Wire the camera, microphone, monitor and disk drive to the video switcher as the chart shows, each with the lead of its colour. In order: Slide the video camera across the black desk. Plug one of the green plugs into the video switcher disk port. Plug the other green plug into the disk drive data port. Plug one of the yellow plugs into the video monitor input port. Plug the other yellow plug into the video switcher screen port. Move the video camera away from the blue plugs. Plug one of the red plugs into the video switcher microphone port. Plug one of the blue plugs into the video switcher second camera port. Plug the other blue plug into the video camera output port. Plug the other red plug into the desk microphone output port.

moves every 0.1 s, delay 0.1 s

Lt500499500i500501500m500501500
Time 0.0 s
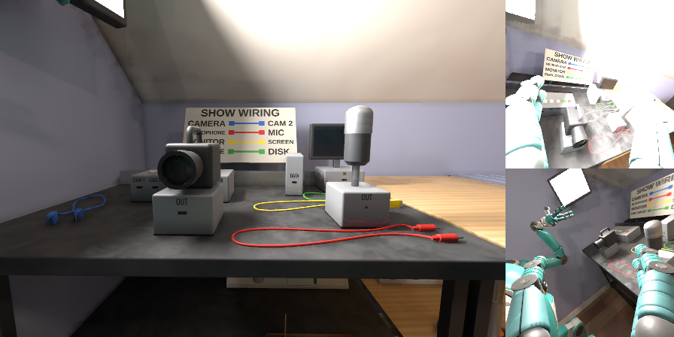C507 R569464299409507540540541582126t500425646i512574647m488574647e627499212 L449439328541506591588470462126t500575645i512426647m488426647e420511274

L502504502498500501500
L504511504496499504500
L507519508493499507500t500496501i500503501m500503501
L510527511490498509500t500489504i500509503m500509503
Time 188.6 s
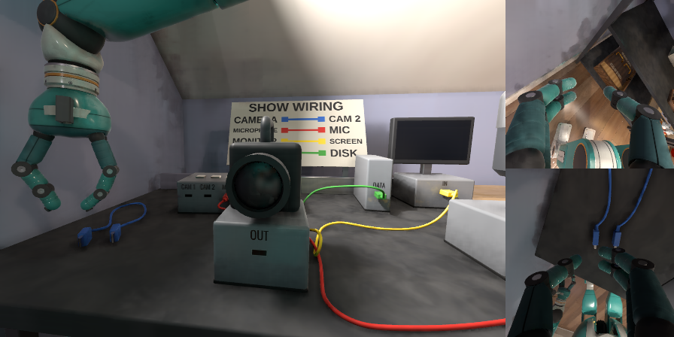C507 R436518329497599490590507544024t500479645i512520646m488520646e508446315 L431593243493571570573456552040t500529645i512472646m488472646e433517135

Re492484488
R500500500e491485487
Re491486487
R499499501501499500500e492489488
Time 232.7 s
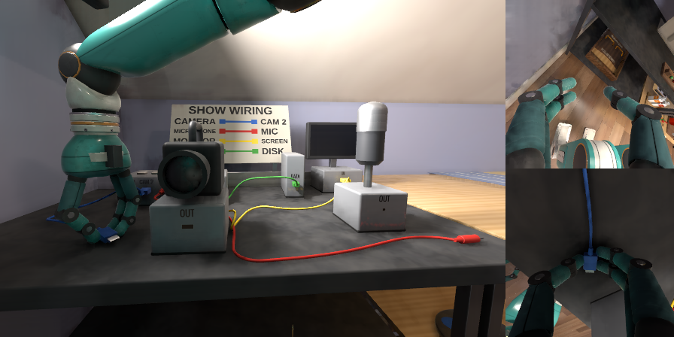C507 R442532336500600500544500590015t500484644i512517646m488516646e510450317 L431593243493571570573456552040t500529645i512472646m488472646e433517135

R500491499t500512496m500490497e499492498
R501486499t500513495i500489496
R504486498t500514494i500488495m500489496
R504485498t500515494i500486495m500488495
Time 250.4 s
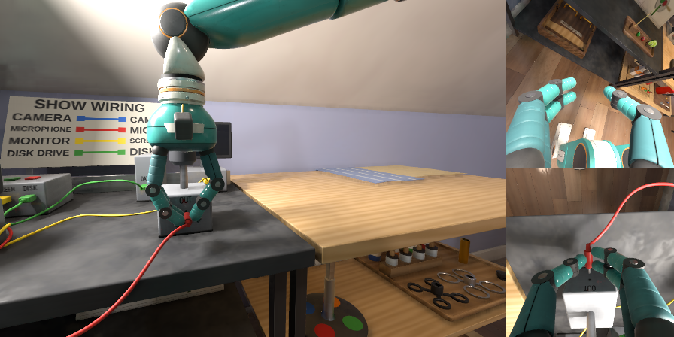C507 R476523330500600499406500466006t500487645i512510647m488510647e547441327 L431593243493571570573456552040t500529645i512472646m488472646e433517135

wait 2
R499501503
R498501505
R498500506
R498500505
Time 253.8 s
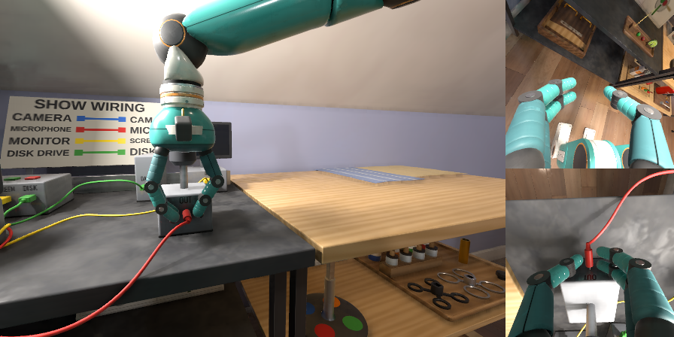C507 R474523335500600499406500466019t500481645i512517647m488518647e545443328 L431593243493571570573456552040t500529645i512472646m488472646e433517135

R502502497508499503500
R502502497508499503500
R502502498508500503500
R501501498507500503500e503493498
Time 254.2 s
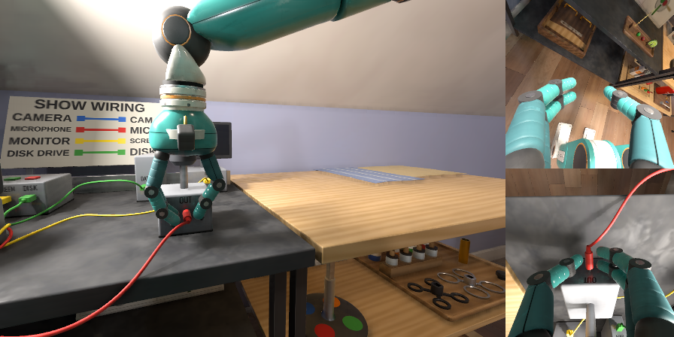C507 R475524334497600509406500465019t500481645i512518647m488518647e547441327 L431593243493571570573456552040t500529645i512472646m488472646e433517135

hold
hold
R500501500
Rt500505500i500495500m500494500
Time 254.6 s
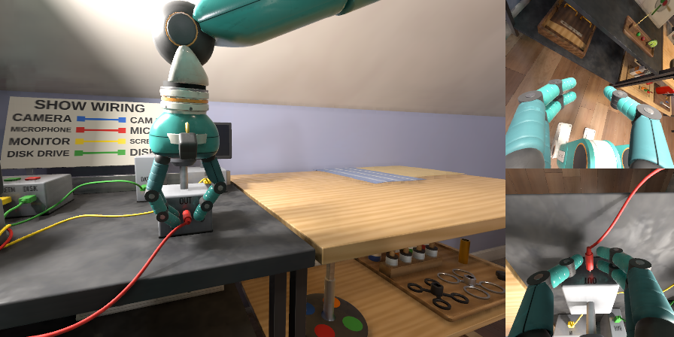C507 R475524334494599516406500465019t500481645i512518647m488518647e548440327 L431593243493571570573456552040t500529645i512472646m488472646e433517135

hold
Rt500505500i500494500m500494500
Rt500505500i500494500m500494500
Rt500503500i500494500m500496500
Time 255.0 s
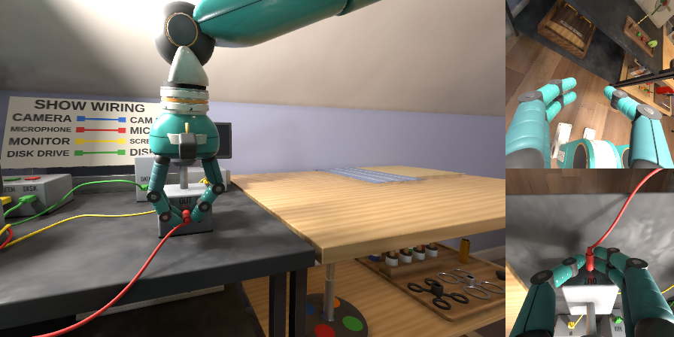C507 R475525334494599515406500465010t500486646i512513647m488513647e548440327 L431593243493571570573456552040t500529645i512472646m488472646e433517135

Rt500503498i500497498m500496498
Rt500511495i500492496m500491496
Rt500518491i500488493m500486493
Rt500519491i500486494m500485493
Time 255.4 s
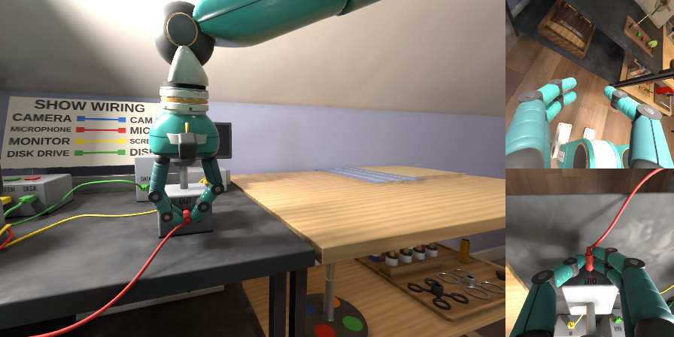C507 R475525334494599515406500465007t500487645i512511647m488511647e548440327 L431593243493571570573456552040t500529645i512472646m488472646e433517135

Ri500486494m500484493
hold
hold
R500500500498500499500
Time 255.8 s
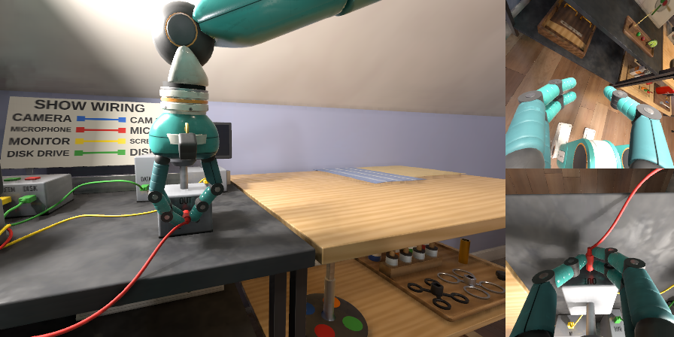C507 R475525334494599515407500465005t500488645i512511646m488511647e548440327 L431593243493571570573456552040t500529645i512472646m488472646e433517135

R500499500496500499500
hold
R500500501
R498500507
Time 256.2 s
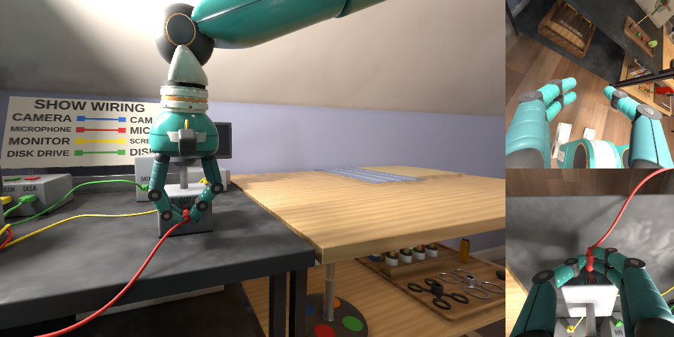C507 R475524334495599512407499465005t500488645i512511646m488511647e548441327 L431593243493571570573456552040t500529645i512472646m488472646e433517135

R496500513
R497500512
R498500508501501500500
hold
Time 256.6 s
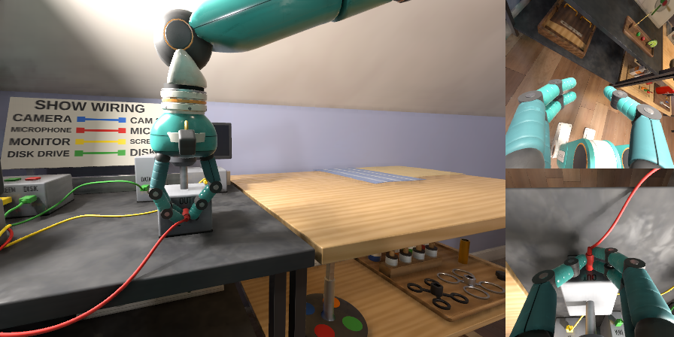C507 R474524336495599511407499464005t500488645i512511646m488511647e547442327 L431593243493571570573456552040t500529645i512472646m488472646e433517135

R499500505
R499500504
R500500501
R502500498
hold
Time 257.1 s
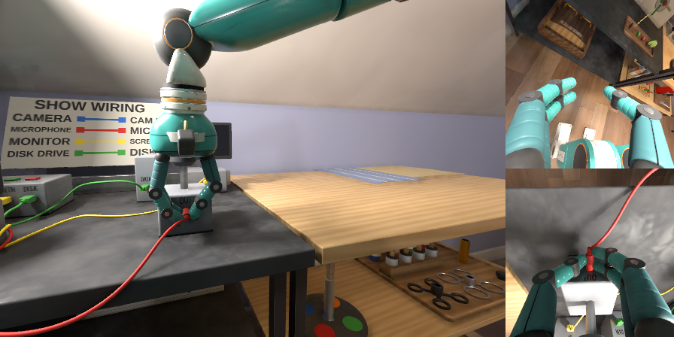C507 R474524336495599512406500465005t500488645i512511646m488511647e547441327 L431593243493571570573456552040t500529645i512472646m488472646e433517135

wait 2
Rt500516492i500487494m500486493
Rt500509496i500493497m500492496
Rt500501500i500500499m500500499
Rt500497501i500503500m500502500
Rt500492501i500508500m500507500
Rt500491500i500508500m500508499
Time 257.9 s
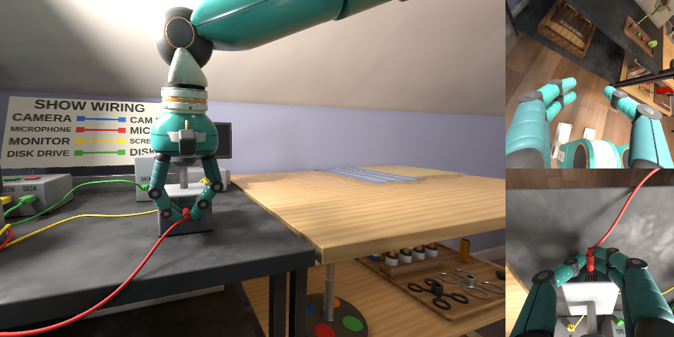C507 R475524336495599512406500465010t500486646i512513646m488513647e548441327 L431593243493571570573456552040t500529645i512472646m488472646e433517135

Rt500494500i500508501
Rt500498500i500502500m500502500
R499494499t500498500i500502500m500503501
R499482496501499500500e502488496
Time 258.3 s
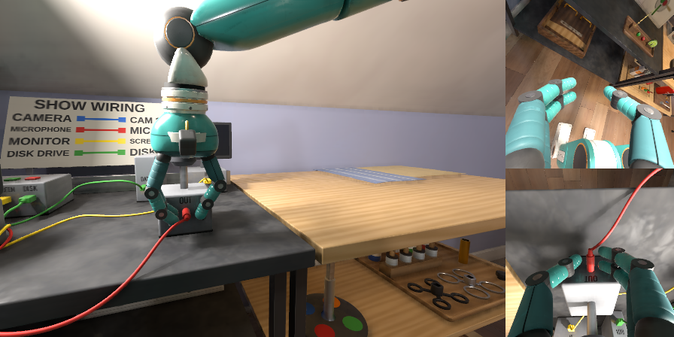C507 R475524336495599512406500465024t500479646i512520647m488520646e548441327 L431593243493571570573456552040t500529645i512472646m488472646e433517135

R497473488505496502500t500492500i500508500m500508500e504480493
R494471477510491504500t500488500i500512500m500512500e505476491
R491474471514487506500t500493500i500507500m500506500e503476490
R489476469515486508500t500489500i500511500m500511500
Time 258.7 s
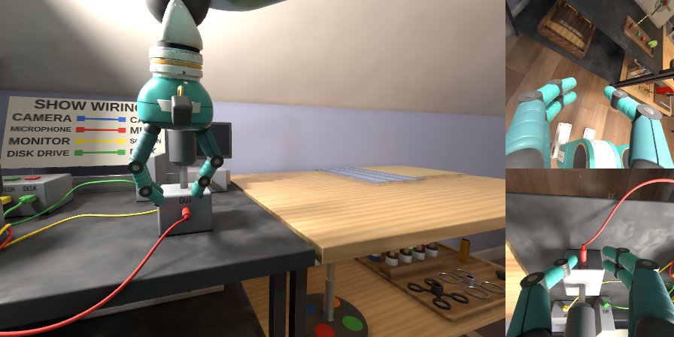C507 R473513329490597522410500457041t500470646i512528647m488528647e549434324 L431593243493571570573456552040t500529645i512472646m488472646e433517135

R489478470514486509500t500495500i500505500m500505500
R490480471513487509500t500488500i500512500m500513500
R492484476511489507500t500495500i500505500m500505500
R495489484507492505500t500489500i500512500m500512500
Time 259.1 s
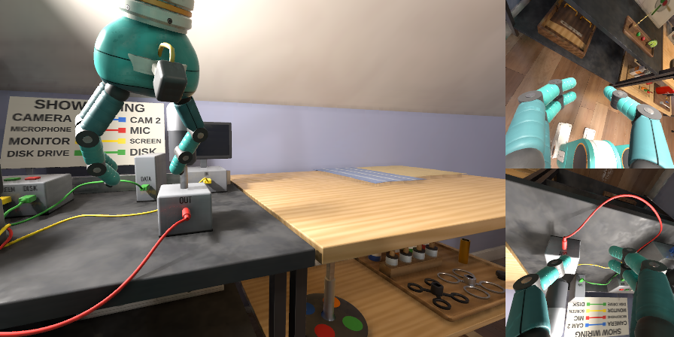C507 R468504317471588537420500440060t500461646i512538647m488538647e550426321 L431593243493571570573456552040t500529645i512472646m488472646e433517135

R497493491504496503500t500484500i500517500m500517500
Rt500483500i500518500m500518500
hold
Rt500494499
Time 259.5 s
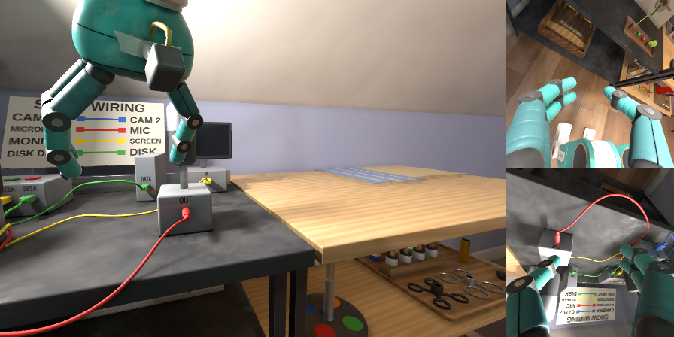C507 R467501314466585541424500435093t500445646i512555647m488555647e549424319 L431593243493571570573456552040t500529645i512472646m488472646e433517135

hold
hold
hold
hold
